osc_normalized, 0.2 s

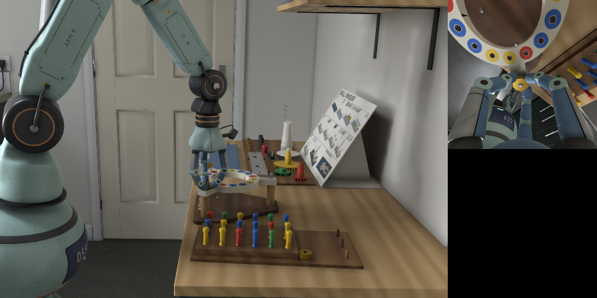R 338 140 102, 0 1 -100, 22 -98 0, 19, tips 0 -18 146, 13 7 145, -10 17 146. Base. Camera 350 -990 485, 2 97 -25, 100 -2 2

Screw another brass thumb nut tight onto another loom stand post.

[0.000, 0.000, 0.000, 0.000, 0.000, 0.000, 0.94, -0.003, -0.074, 0.043, 0.098, -0.013, 0.049, -0.029, 0.140, 0.055, 0.000, 0.000, 0.000]
